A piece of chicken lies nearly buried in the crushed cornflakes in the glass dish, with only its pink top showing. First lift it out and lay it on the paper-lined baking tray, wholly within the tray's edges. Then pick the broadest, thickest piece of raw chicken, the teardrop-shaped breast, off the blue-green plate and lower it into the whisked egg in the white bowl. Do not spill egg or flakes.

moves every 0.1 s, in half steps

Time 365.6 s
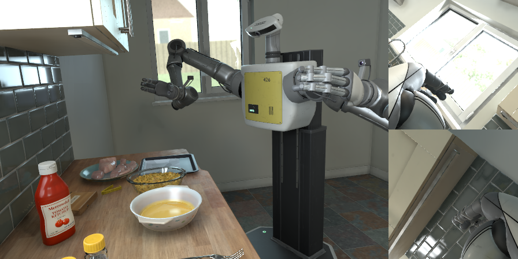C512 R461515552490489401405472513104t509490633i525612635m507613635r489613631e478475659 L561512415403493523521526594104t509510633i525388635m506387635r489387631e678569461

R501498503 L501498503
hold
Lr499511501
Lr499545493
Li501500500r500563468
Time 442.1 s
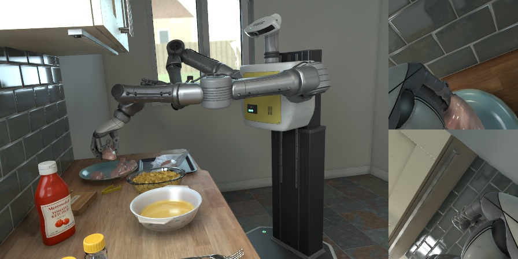C512 R461515553490489401405472513104t509490633i525612635m507613635r489613631e478475659 L412574512491599510590504542033t514479636i526431636m507430637r489457569e519520480

L564472414519490511500
L569478408519490511500r500500501
L570482404522490510500m500505498
L571484402522488510500t502484498i499506499m500507498r500500499
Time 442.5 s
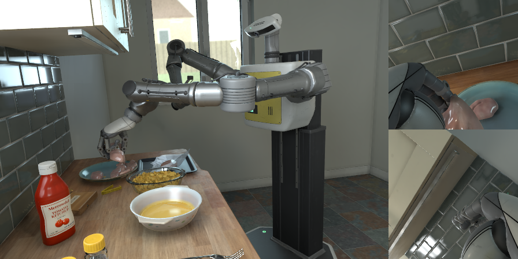C512 R461515553490489401405472513104t509490633i525612635m507613635r489613631e479475659 L424570494482596522587505549033t514480635i526431636m507430637r489457569e534520455

L572486401522488510500t502481497i499508498m500509497r500500497
L571486402519488511500t502482497e591528418
L571486402518490510500t502486497i499506498m499507497r500500497e590526428
L571490402515490506500t502488498i499505499m499506498r500500497
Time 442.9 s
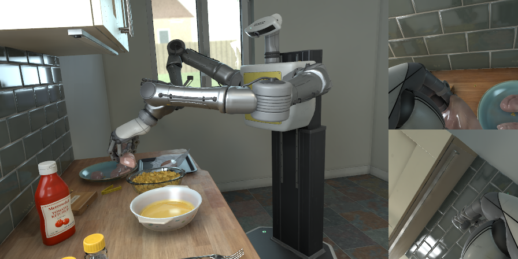C512 R461515553490489401405472513104t509490633i525612635m507613635r489613631e479475659 L438567475472590533582504557029t514477635i526432636m507431636r489456566e553525437

L570492404509490504500t501489498i499504499m499505498r500499498
L570494406505488502500t501490498
L569494408502490501500t501490499i499504499m500504498r500499501
L567498407499490497500t501490499r500500502
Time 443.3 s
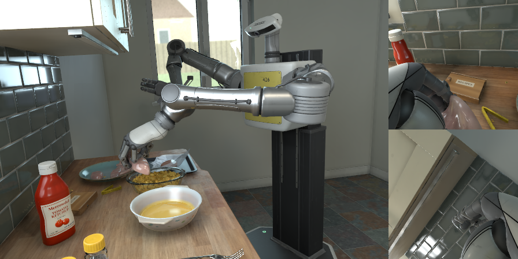C512 R461515553490489401405472513104t509490633i525612635m507613635r489613631e479475659 L452566455467588534577504564031t514478635i526431636m507430636r489455565e571525426

L566502409496492494500t502488498m500505498r500500502
L565504413492492492500
L561506415490492489500t502488498
L559510421486494487500t502487498i499505499m499506498
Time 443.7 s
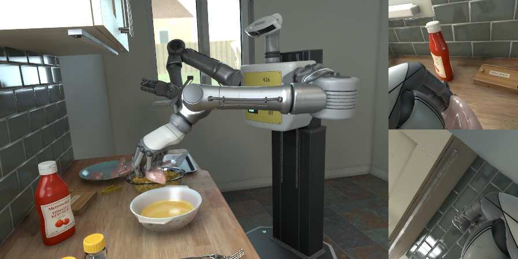C512 R461515553490489401405472513104t509490633i525612635m507613635r489613631e478475659 L465568437470591528573503568032t514478635i526431636m507430636r489455566e585522422

L555512424486494487500t502485498i499506499m499507498r500500499
L547522438488496488500t502484497i499507498r500499498
L537534451490496489500t502485498r500499497
L524546469491496492500t502488498i499505499
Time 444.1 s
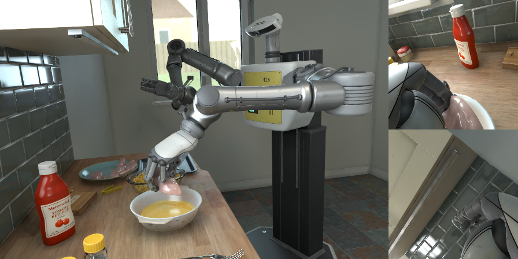C512 R461515552490489401405472513104t509490633i525612635m507613635r489613631e478475659 L474573423477595520571503570030t514477635i526432636m507431636r489455564e591521420

L515552480492496494500t501489498m500506498
L508548491493498495500t501490498i500504499m500505498r500501501
L504542495r500501502
L503534499t502490499i500504499r500501503
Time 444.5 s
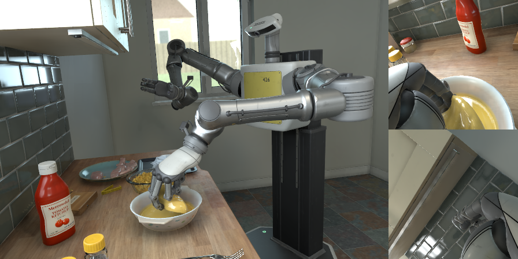C512 R461515552490489401405472513104t509490633i525612635m507613635r489613631e478475659 L476583420480597515570503571032t514479635i526431636m507430637r489455564e591524420

L504526502t502488499i499505499
L502518501t502485498i499506499m500507498
L502510501t502485498r500500499
L502504501t502487498i499505498m500506498
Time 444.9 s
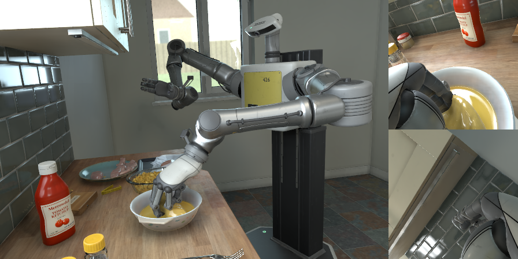C512 R461515552490489401405472513104t509490633i525612635m507613635r489613631e478475659 L477588420480597515570503571031t514478635i526431636m507430637r489456566e591527420

Lt502489498
Li499504499m499505498r500500501
Lt502490498
Lt502489498r500500502
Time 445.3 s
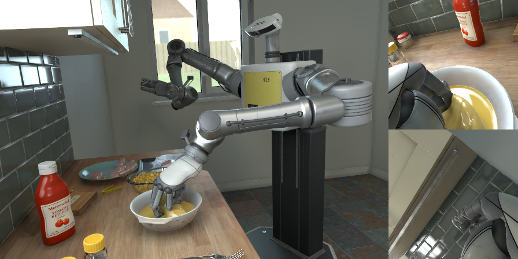C512 R461515553490489401405472513104t509490633i525612635m507613635r489613631e478475659 L477588420480597515570503571032t514479635i526430636m507430637r489456566e591527420

Lt502488499m500506498r500500501
L501498503t502485498i499506498m500507498r500500499
L498498504i499507498r500499498
Lt502486498i499506499r500499497
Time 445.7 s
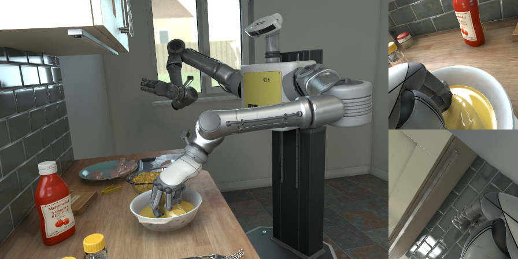C512 R461515553490489401405472513104t509490633i525612635m507613635r489613631e478475659 L476588420480597515570503571031t514478635i526431636m507431637r489455566e591527420

Lt502488498i500505499m500506498
Lt502489498i500504499m500505498r500501500
Lt502490499r500501502
Lt501491498i499503499m499504498
